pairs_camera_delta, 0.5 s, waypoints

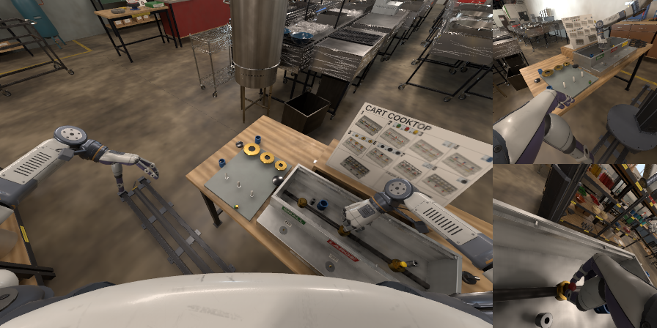R 397 247 638, 0 62 79, -94 27 -21, 4, tips 17 32 124, 17 58 126, 7 45 63, -11 43 56, -22 41 51. L -391 66 598, 23 88 41, -88 37 -29, 96, tips 15 12 123, 21 -106 124, 4 -106 125, -13 -107 122, -28 -104 102. Base. Head 0 52. Camera 1524, 0 -62 -79

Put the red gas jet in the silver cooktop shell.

R: position x=+0 y=+1 z=+2 grip=-4 thumb thumb_x=+1 thumb_y=+16 thumb_z=-5 index index_x=+2 index_y=-16 index_z=-6 middle middle_x=+0 middle_y=+0 middle_z=+0 ring ring_x=+0 ring_y=+0 ring_z=+0 little little_x=+0 little_y=+0 little_z=+0 | L: position x=+0 y=+0 z=+0 | base forward=+0 left=+0 turn_left=+0.0
